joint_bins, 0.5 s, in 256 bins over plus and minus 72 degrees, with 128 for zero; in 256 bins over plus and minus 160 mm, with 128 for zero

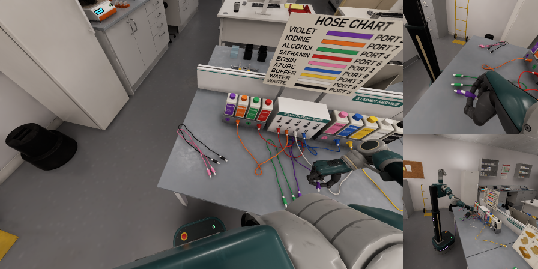R joints -53 65 32 70 117 -92 -93, 148 -525 891, -40 22 -89, 51 86 -2, 2, tips 18 34 105, 18 58 107, 6 45 63, -10 43 56, -22 42 50. Torso joints 804. Base. Head -15 56. Camera 119 -25 1514, 54 -14 -83, -26 -97 0

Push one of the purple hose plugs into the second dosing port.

131 110 147 136 125 146 173 0 127 128 128 128 128 128 128 128 128 128 128 128 128 128 128 127 128 128 128 128 128
